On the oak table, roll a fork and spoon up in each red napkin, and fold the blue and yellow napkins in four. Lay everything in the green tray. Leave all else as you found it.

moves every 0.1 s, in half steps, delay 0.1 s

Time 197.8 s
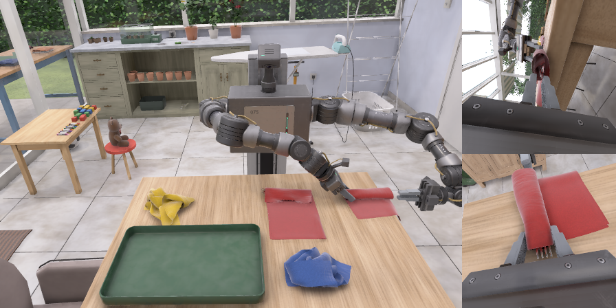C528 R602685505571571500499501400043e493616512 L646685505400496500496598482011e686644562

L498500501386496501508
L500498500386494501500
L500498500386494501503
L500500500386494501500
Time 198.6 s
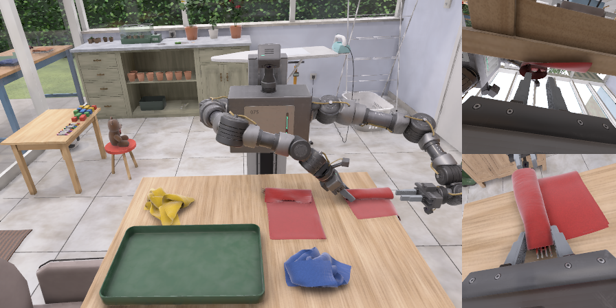C528 R602685505571571500499501400043e493616512 L646685505400496499501485401028e688647570

L499500498386494501506
L500500500386494501500
L500500500388496502503
L500500500389496501500
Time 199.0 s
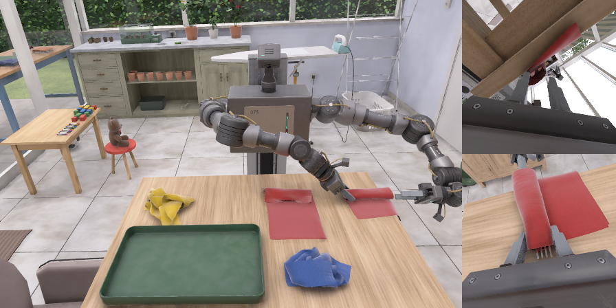C528 R602685505571571500499501400043e493616512 L646686505400496499504420441037e688650572

L498500501388494502503
L498498501388494502500
L500500500395494501500
L499500498430496501500
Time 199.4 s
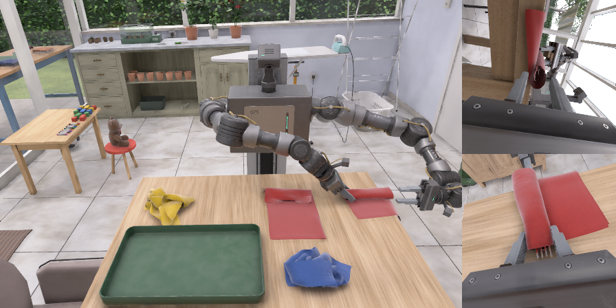C528 R602685505571571500499501400043e493616512 L646685505400496499504401513040e688654573

hold
L497498500496500501500
L500498500
hold
hold
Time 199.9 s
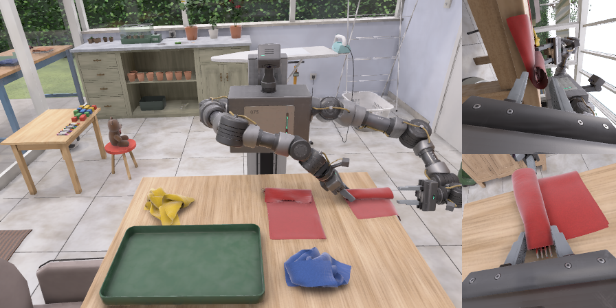C528 R602685505571571500499501400043e493616512 L646685505400495499504406535040e687656573

L498500501462500501503
L498500501422498500504
L500500500399496500500
L499498498398494502505
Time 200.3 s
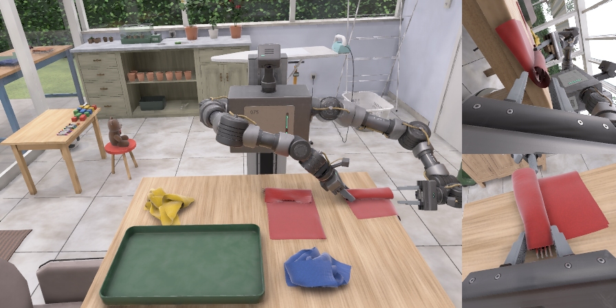C528 R602685505571571500499501400043e493616512 L646685505400496499503422563044e687657573

L500500500398496502500
L498500501400496502500
L499500498400496502500e485536491
L497500500400496502504
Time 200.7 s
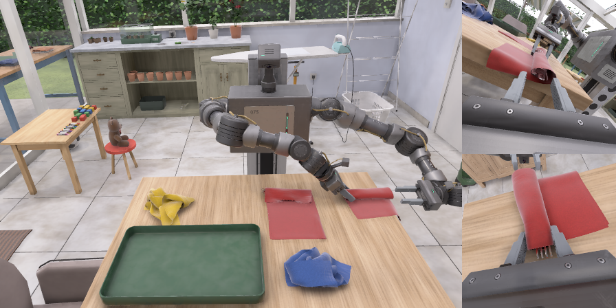C528 R602685505571571500499501400043e493616512 L646685505400495499500481598046e684664571

L499498498398496502500
L498500501398496502500e485530494
L498500501399496500500e495510497
L498500501399496500504e502496499
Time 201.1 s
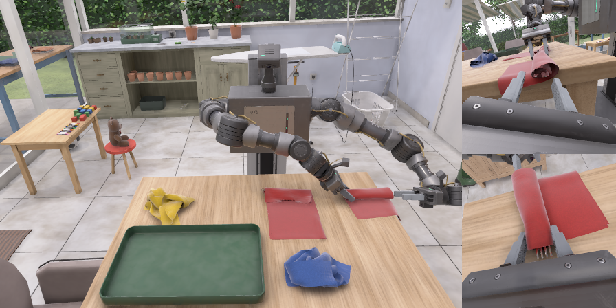C528 R602685505571571500499501400043e493616512 L646686505400495500497549587050e681671570

L500498500399496500500e502496499
L500498500405496501500e500498500
L500498500436498501500e504490502
Le511478504
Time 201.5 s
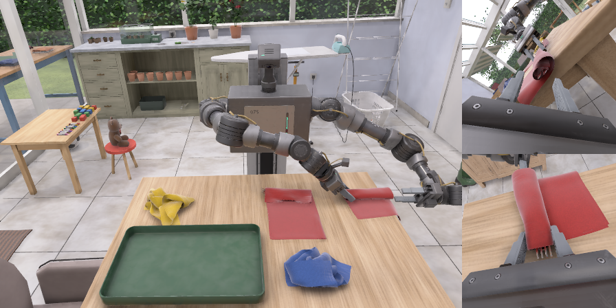C528 R602685505571571500499501400043e493616512 L646685505400496500496592539054e681671570

L499500498494500499500e515468506
L500500500492498499503e512474505
L500500500459498500500
L500500500433496501500e492518496
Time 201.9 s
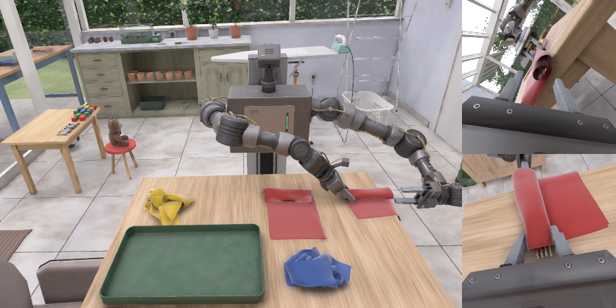C528 R602685505571571500499501400043e493616512 L646685505400496500496595530057e683666571

L500502500443498500500
L500500500
hold
hold
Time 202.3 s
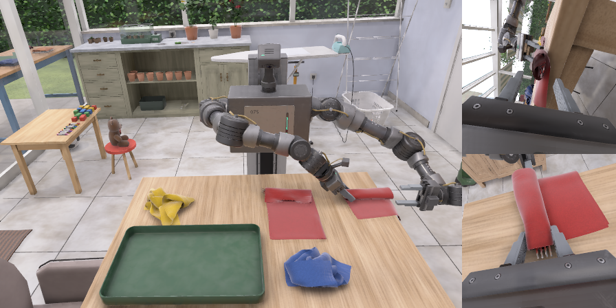C528 R602685505571571500499501400043e493616512 L646685505400496500496600499057e682669570

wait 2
R500500500 L491500502
R503500500 L485502504500498500500
R506500501 L478502505
R507500499 L473502505501498502497
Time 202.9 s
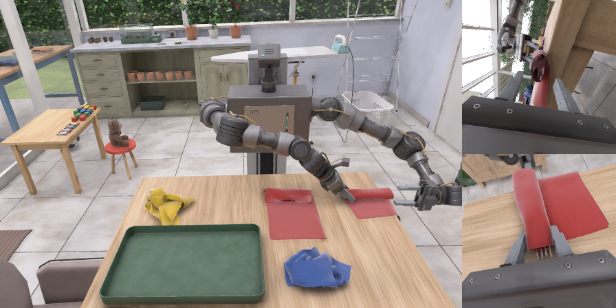C528 R602685505571571500499501400043e493616512 L644686505400496499496600499057e682669570

R506502501 L468500503
R506502501 L466500502e501484486
L467500501498500501497e503478482
R501500502 L473500502500500500496e502478480
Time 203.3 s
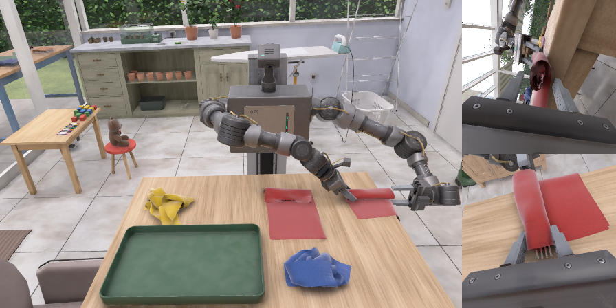C528 R603685505571571500499501400043e494617512 L638686506400495499495600500051e682667568

L480500501500500500500e502482483
Re503492503 L486500501e500486487
hold
hold
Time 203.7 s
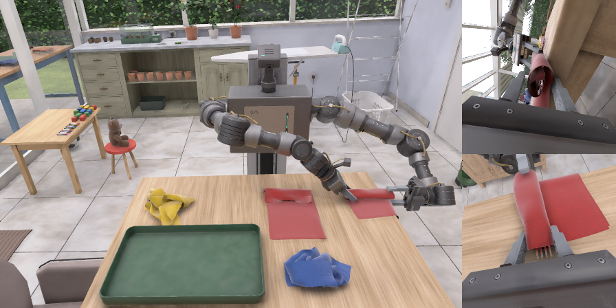C528 R603685505571571499499501400043e494616512 L634686506400495499495600500050e683663565

hold
hold
L500498500500500500496
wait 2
L497500500500500500496
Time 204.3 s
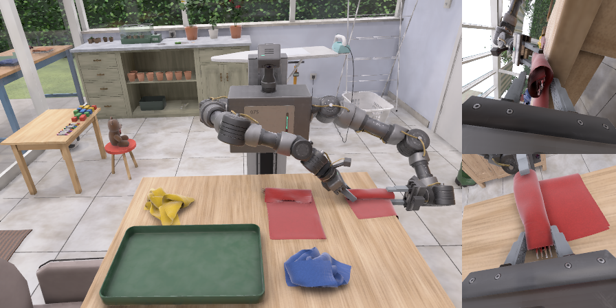C528 R603685505571571500499501400043e495616512 L634686506400495499495600500046e683662565

hold
L500500500500500500496
hold
L500500500500500500496
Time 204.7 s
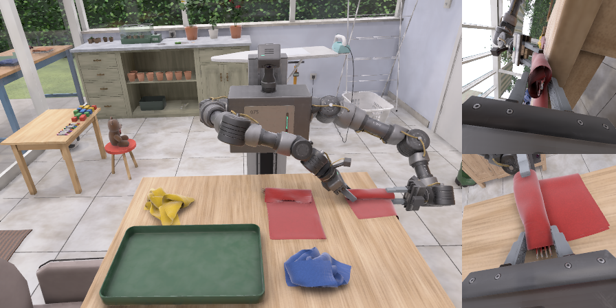C528 R603685505571571500499501400043e495616512 L634686506400495499495600500038e683662565

hold
L500500500500500500496
hold
L498498501500500500496
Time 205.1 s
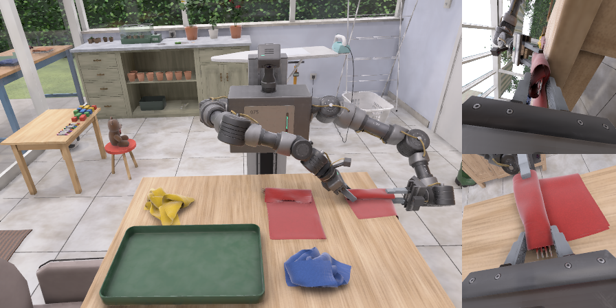C528 R603685505571571500499501400043e495616512 L634686506400495499495600500030e683663565

hold
L500500500500500500496
L500500500
L500500500500500500496
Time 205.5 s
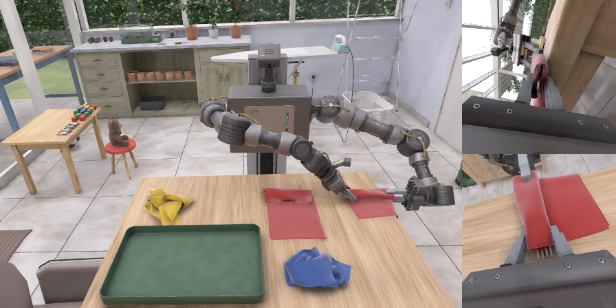C528 R603685505571571500499501400043e495616512 L634686506400495499495600500022e683663565

hold
L500500500500500500496
hold
L500500500500500500496
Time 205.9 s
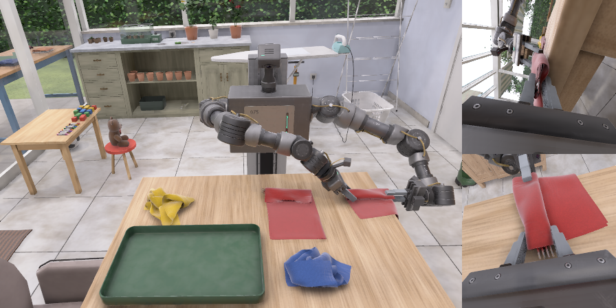C528 R603685505571571500499501400043e495616512 L634686506400495499495600500015e683663565

hold
L498500501500500500497
hold
hold
